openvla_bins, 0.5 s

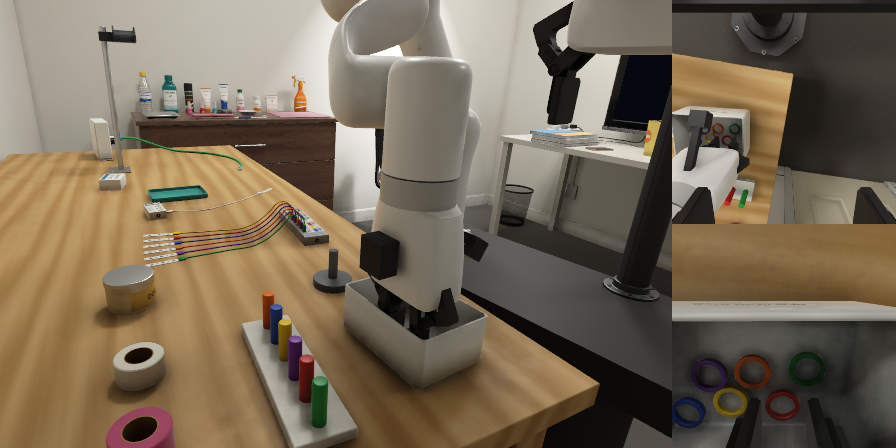R 76 117 474, -3 94 34, 54 30 -79, 31. L 230 -87 342, -4 94 34, 59 29 -75, 89. Camera 306, 4 -94 -34

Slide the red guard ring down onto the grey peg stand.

127 133 130 128 128 128 90 128 128 128 128 128 128 255
